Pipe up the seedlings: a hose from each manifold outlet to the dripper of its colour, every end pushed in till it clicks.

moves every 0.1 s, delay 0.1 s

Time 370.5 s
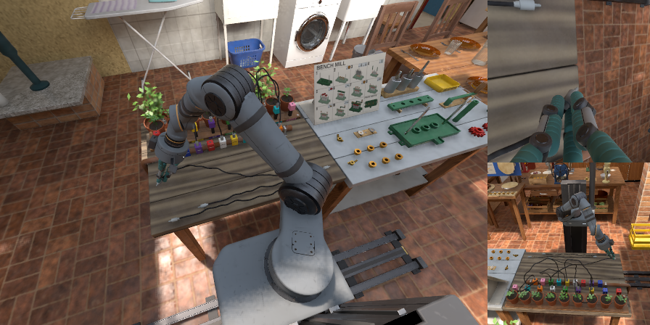C554 R419664359459590487458469415011e488560343 E483554

R489488525523483489500
R489489526523484489500
R488490527523484490500
R489491528523483490500
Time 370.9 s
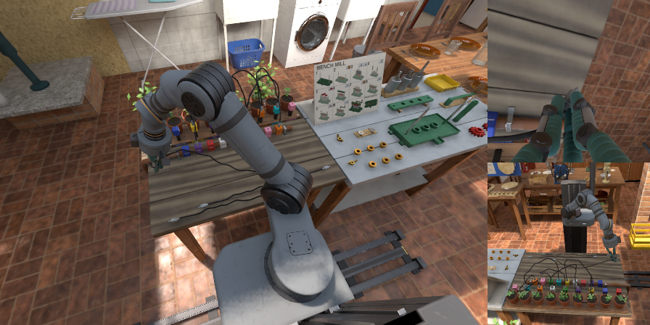C554 R415659370473596509480504402011e478558338 E483554

R489492529522483490500
R488493531523483490500
R488494533523483490500
R488496536523483490500
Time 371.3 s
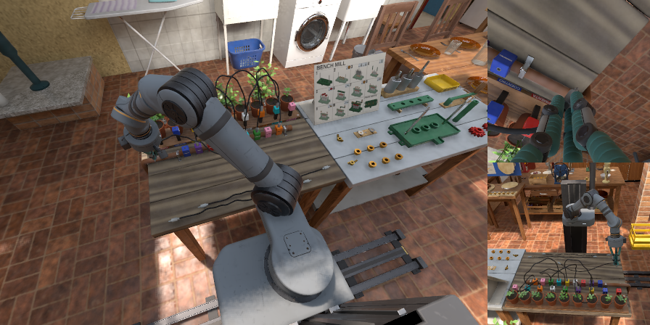C554 R410656380481593531504532405011e472560336 E483554

R488499540522484490500
R485502547515489493500
R483504554508494497500
R485505553504498499500
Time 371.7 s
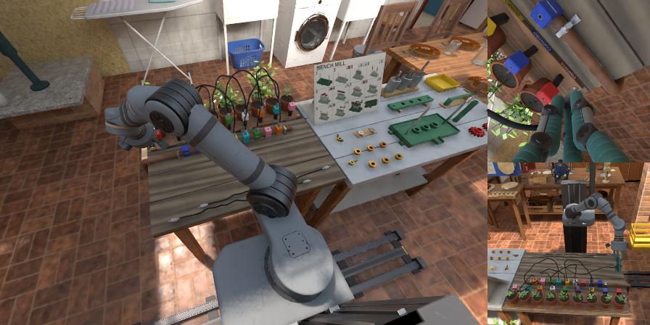C554 R404655400484584552530555422011e462569340 E483554

R487503547
R490502537
R492502527
R496501516
